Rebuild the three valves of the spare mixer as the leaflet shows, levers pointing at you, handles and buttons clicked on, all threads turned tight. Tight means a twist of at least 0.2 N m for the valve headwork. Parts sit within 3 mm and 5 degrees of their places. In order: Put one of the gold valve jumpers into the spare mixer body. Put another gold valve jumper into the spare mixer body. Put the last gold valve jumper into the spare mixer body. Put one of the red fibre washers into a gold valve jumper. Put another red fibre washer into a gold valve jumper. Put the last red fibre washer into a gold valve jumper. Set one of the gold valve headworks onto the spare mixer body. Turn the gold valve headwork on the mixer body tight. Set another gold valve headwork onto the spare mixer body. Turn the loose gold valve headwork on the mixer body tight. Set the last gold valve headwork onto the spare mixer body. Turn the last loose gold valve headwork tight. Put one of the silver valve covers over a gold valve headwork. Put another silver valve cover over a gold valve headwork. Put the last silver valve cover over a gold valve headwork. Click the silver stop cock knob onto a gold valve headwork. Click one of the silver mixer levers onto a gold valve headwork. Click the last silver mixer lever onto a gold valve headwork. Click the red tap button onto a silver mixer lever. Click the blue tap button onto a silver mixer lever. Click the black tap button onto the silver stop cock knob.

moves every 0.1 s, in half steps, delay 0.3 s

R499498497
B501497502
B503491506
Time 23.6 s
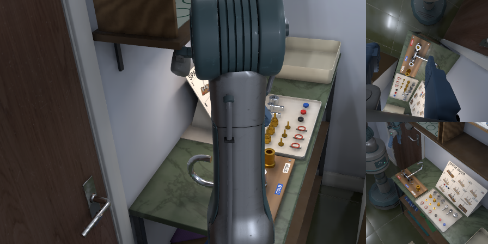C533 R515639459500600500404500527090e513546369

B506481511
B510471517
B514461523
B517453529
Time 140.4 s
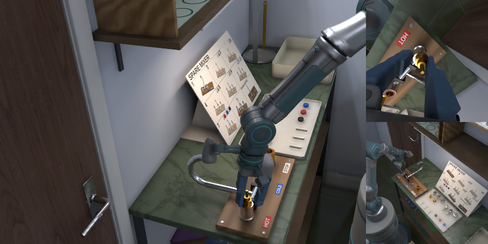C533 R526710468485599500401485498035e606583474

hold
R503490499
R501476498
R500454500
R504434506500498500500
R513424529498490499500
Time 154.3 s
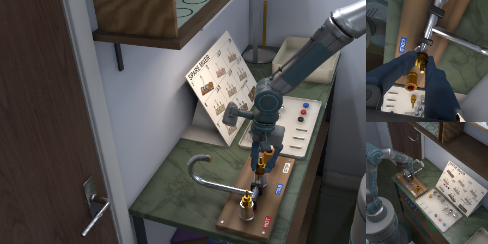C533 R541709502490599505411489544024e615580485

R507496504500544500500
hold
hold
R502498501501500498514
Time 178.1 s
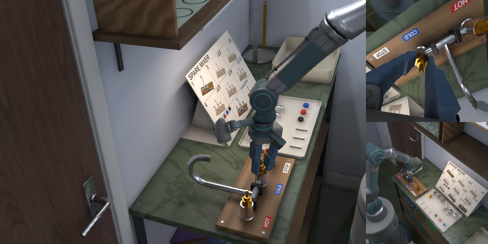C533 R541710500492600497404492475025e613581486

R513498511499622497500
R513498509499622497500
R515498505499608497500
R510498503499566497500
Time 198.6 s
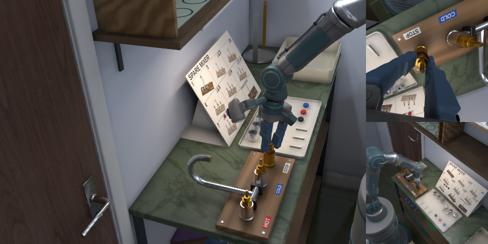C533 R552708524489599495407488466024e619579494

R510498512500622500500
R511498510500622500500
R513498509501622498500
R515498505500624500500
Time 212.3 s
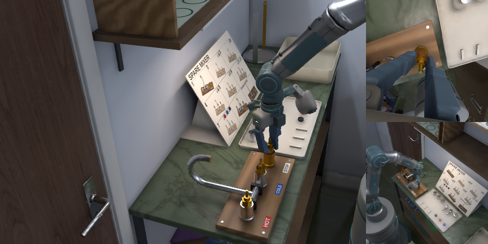C533 R558709527506600504585493552025e616580494

R501496498499506502500
R502496496499526502500
R504496493499550502500
R503496490499582502500
R502496487499604502500
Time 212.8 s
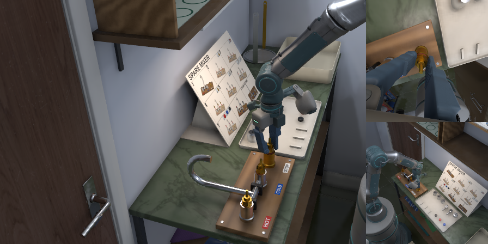C533 R558709527507600504586492550025e616580494

R498496486501618503500
R496496485501620503500
R493498487501622503500
R490498488501622503500
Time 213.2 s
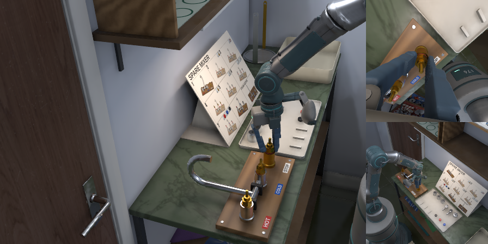C533 R559709525508600499599492493025e616581495

R488498492501622503500
R487498494503622504500
R486498497503622504500
R487498500504622502500
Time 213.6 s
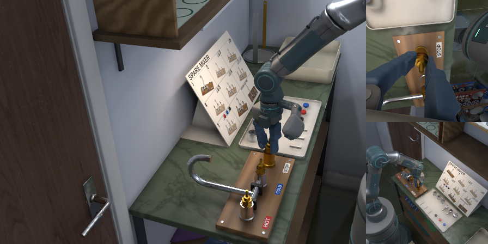C533 R557709522506600494561491421025e616581495

R487498504504622502500
R487498507504622502500
R488498510504622500500
R492498512504622500500
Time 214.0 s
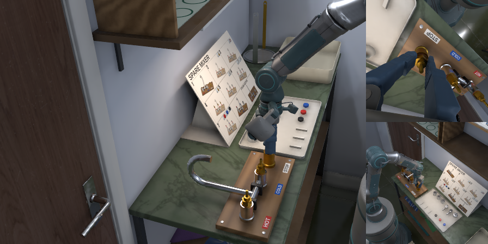C533 R555709522500600491482491402025e616581495

R493498514505622498500
R497498514505622498500
R499498515504622497500
R504498515502622496500
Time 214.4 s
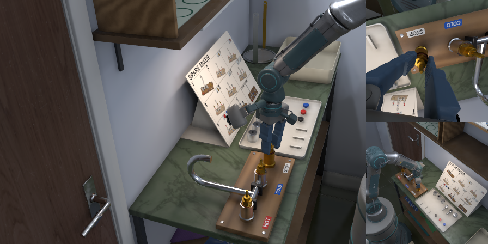C533 R552709523493600494415491449025e617580495

R506498514502620496500
R509498513502620496500
R513498511499622497500
R513498509499622497500
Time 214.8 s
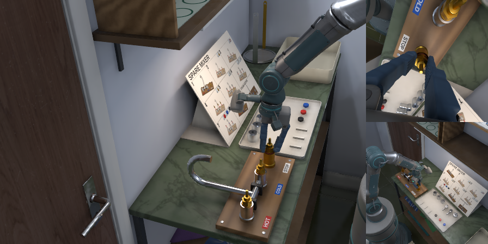C533 R552710526492600502405492530025e618580494

R515498505499622497500
R514498503499608497500
R511498501498566499500
hold
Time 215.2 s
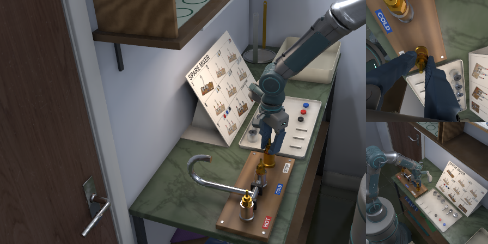C533 R554710528496600507459492591025e618580494

hold
R503498499498500499513
hold
hold
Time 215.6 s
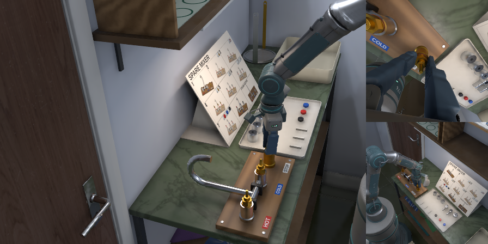C533 R555710528499600508497492600025e617580494

hold
hold
hold
R503498499
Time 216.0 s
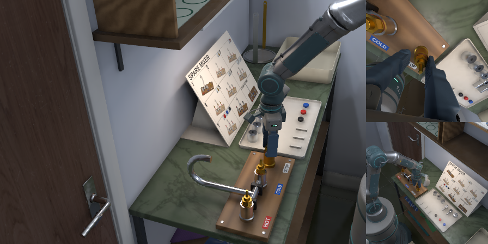C533 R555710529500600507497493600038e617580494

R502498501
R503498504
R500496504500484500500
R496496503500464500500
R491498500500434500500
R487498498500406500500
R486498493499388502500
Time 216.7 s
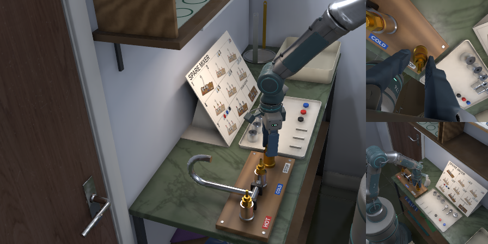C533 R555710529500600507490493599038e617580494

R487498489499380502500
R492498485499380502500
R494498481500378500500
R499496479500378500500
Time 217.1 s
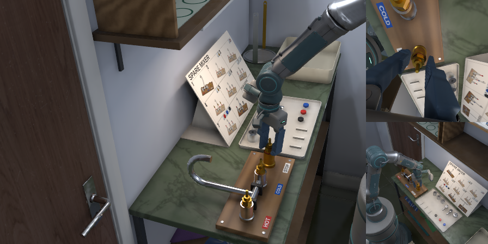C533 R552710528496600505432493573038e616580494

R502496479499378502500
R507496481497380501500
R512498481498380499500
R513498484498378499500
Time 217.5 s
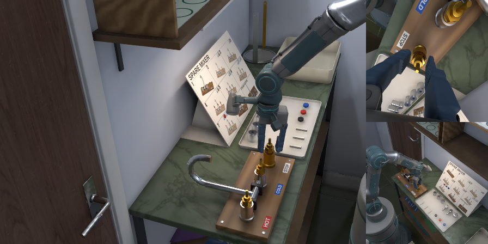C533 R550710525494600501400494497038e616580494

R516498486497378501500
R519498489497378501500
R521498493500380500500
R524498496500378500500
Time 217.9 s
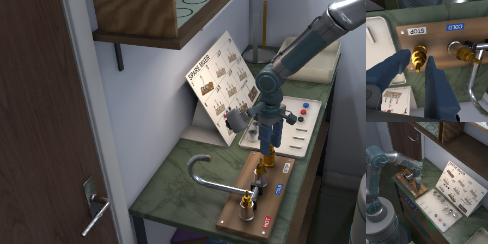C533 R552710521496600495436494424038e617580494

R522496500498378499500
R521498506498380499500
R519498512500380500500
R518498513500380500500
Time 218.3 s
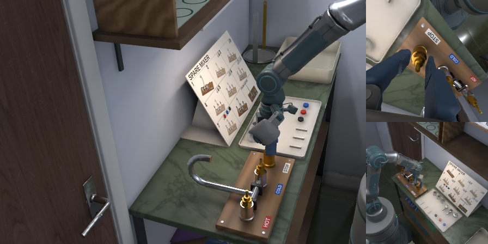C533 R556710520501600493515493401038e617580494

R514496516500378500500
R510498516501378498500
R506498519501378498500
R500498518500380500500
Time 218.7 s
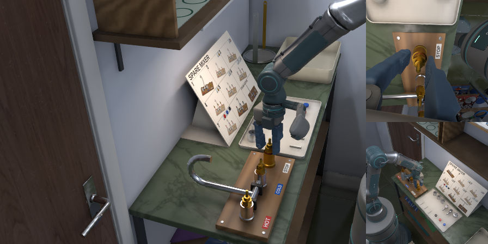C533 R559710522505600496583493445038e617580494

R496496518500382500500
R495498511500412500500
R495498502502458501500
R496498498502490501500
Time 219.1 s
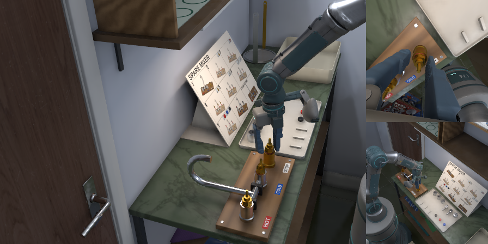C533 R559710526507600501596493526038e617580494

hold
hold
R501498498500502500462
hold
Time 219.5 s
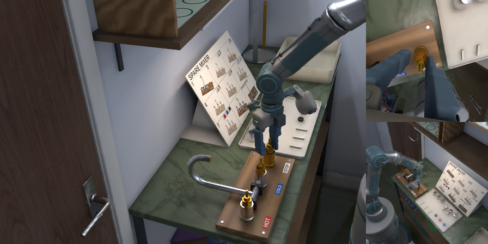C533 R558710527506600504585493553038e616580494

hold
hold
hold
hold
hold
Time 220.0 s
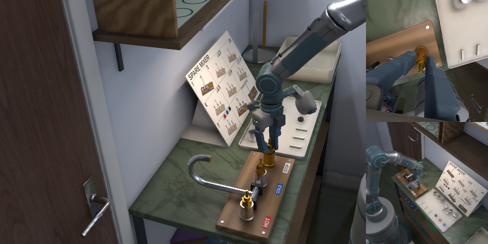C533 R558710527506600504585492552025e616581494

hold
R502498496499506502500
R503496495499526502500
R502496492499550502500
R504496488499582502500
R503496486499604502500
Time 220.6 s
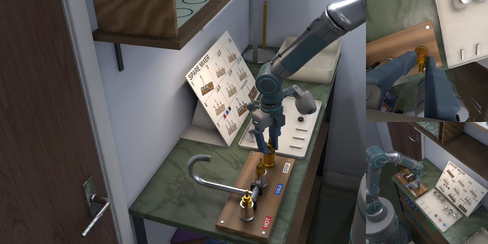C533 R558710527507600504586492551025e616581494

R499496484501618503500
R496496485501620503500
R494498486501622503500
R490498488500622504500
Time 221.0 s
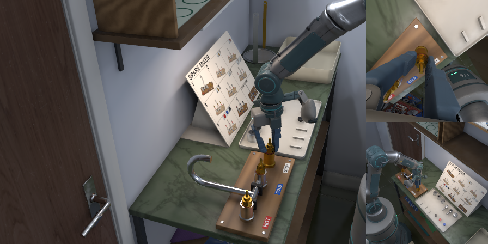C533 R559710525508600500600492503025e615581495

R487498489502622505500
R486498493503622504500
R486498497503622504500
R485498499504622502500
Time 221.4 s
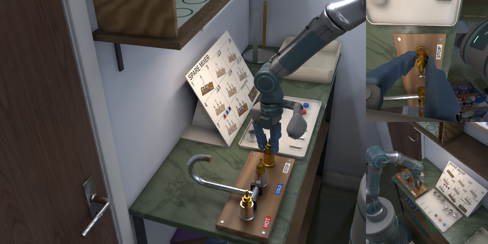C533 R558710523507600494569491428025e615581495

R485498504504622502500
R486498506504622502500
R488498510506622501500
R489498513504622500500
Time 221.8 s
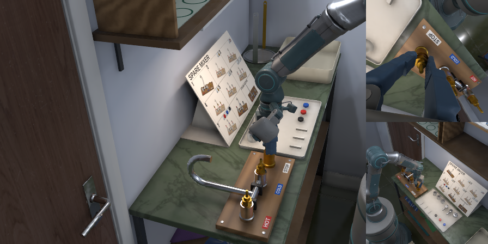C533 R555710522501600491492491401025e616581495

R493498514504622500500
R496498516504622497500
R499498515504622497500
R504498515504622497500
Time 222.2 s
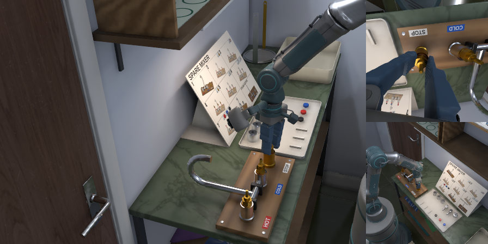C533 R553710523494600494421492440025e617580495

R506498514504622497500
R509498513501620498500
R513498511501620498500
R513498509499622497500
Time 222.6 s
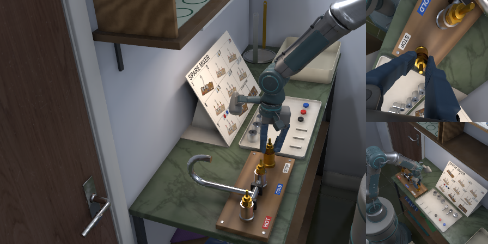C533 R552710525492600501402492520025e618580494

R515498505499622497500
R514498503499608497500
R511498501498566499500
hold
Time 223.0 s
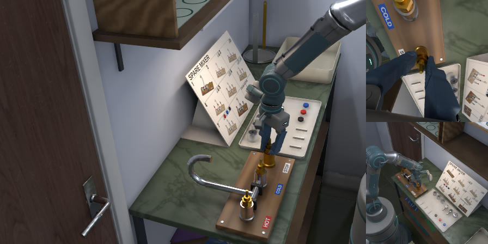C533 R553710528496600507450492586025e617580494

hold
R503498499498500499513
hold
hold
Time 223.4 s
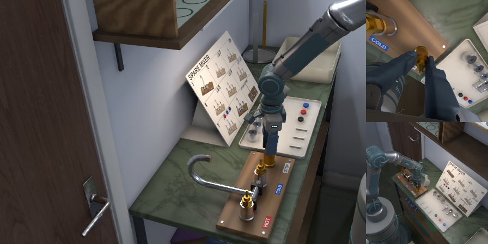C533 R555710528500600508497492600025e617580494

hold
hold
hold
R503498499
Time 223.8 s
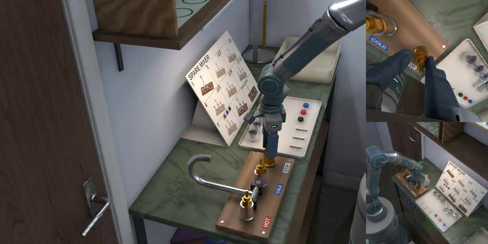C533 R555710529500600508497492600038e617580494

R502498501
R503498504
R500498504500486500500
R496496503500464500500
R491496500500432500500
R487498498501406503500
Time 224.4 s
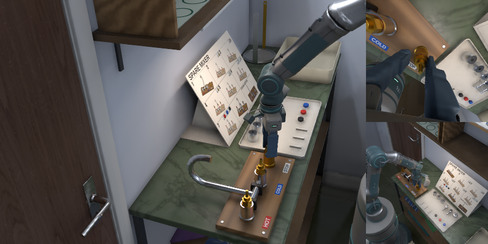C533 R555710529500600507497493600038e616580494

R487498494501388503500
R488498487501382503500
R490496484501380503500
R494498481501378503500
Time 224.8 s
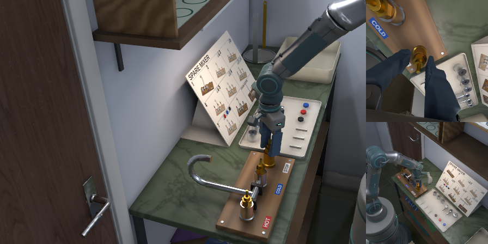C533 R553710529497600507457493590038e616580494

R498496481501378503500
R501498480498378504500
R505496480498378504500
R510498480496378503500
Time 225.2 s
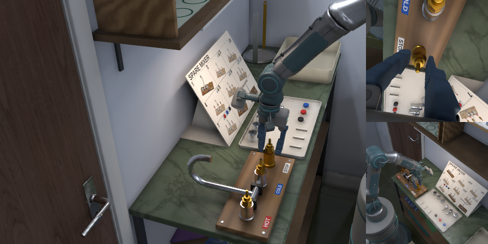C533 R550710526492600503405492529038e617580494

R515496483497378501500
R516498486497380501500
R519498489497380501500
R522498491497378501500
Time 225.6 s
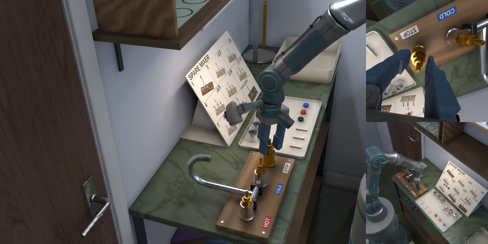C533 R551710522491599495415490448038e617580495

R524498496496378500500
R524498501496378498500
R521498506496380498500
R520498510498380499500
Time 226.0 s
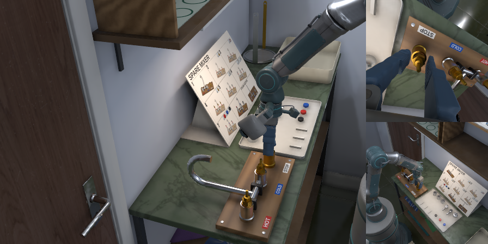C533 R554710520498599489483489402038e616581495

R518498513498378499500
R516498517499378497500
R512498517499378497500
R508498520499380497500
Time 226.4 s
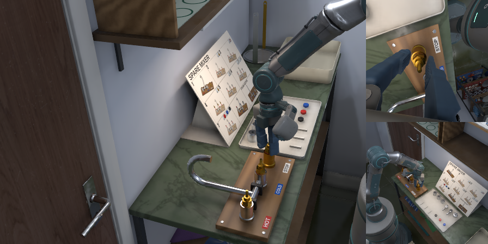C533 R558710521508599489561487422038e614581496

R502498519501380498500
R496496518501380498500
R493496510503412499500
R492498503503458499500
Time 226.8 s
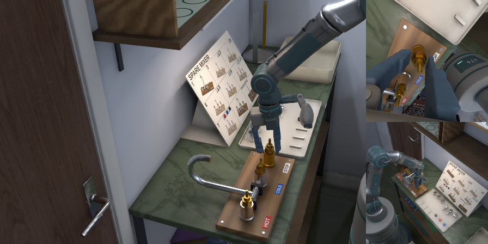C533 R560710525514599498599486495038e613582496

R496498498
hold
hold
R503498499500502500462
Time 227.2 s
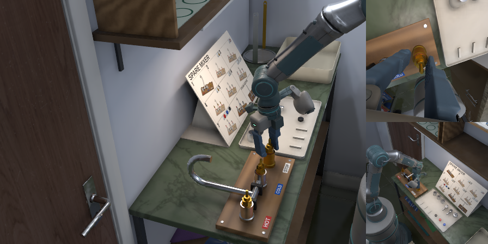C533 R558710527513599508584484552038e613582494

hold
hold
hold
hold
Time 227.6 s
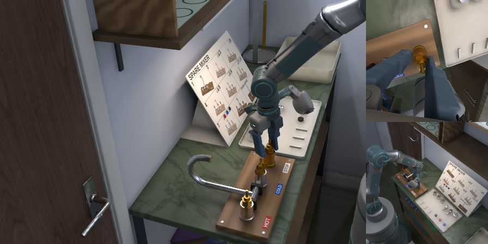C533 R558710527514599508584484552030e613582494

hold
R504496497499520502500
R504496493499544502500
R504496491500574500500
R504496488500596500500
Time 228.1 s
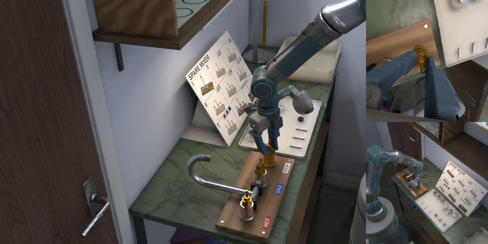C533 R558710527514599508584484552025e613582494

R501496485500610500500
R498496486502616501500
R496496487502616501500
R493496487500616500500
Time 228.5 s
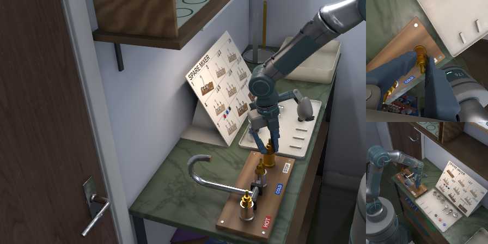C533 R559710525516599501598484509025e612582495

R490496488500616500500
R488496492500618500500
R487496494500618500500
R486496497502616501500
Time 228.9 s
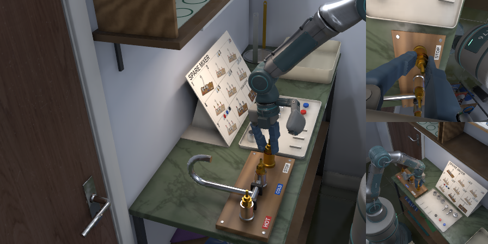C533 R558710523512599490575484435025e612583497

R487496500502616501500
R485496504502616501500
R487496507500616500500
R488496510502616501500
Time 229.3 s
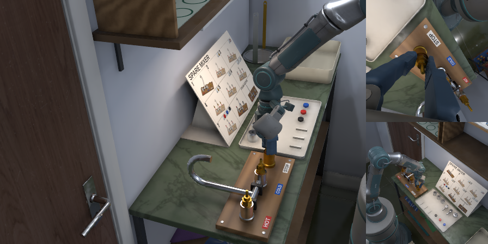C533 R555710521501599484504484401025e615582498

R490496511502616501500
R494496513502616501500
R496496513502614501500
R499496515502610501500
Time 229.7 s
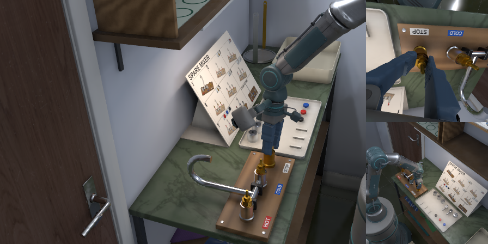C533 R553710522490599488431484429025e618580496

R500496513502598501500
R503496513502582501500
R503496508502562501500
R504496506502546501500
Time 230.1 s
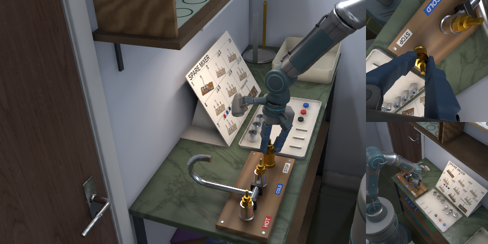C533 R552710525485599499401485500025e620579494

R503496504502528501500
hold
hold
hold
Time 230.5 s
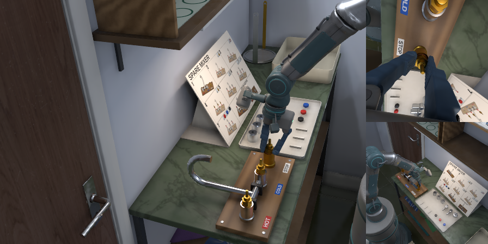C533 R552710526486599506411485543025e620579493

hold
hold
hold
R502496501500504500521
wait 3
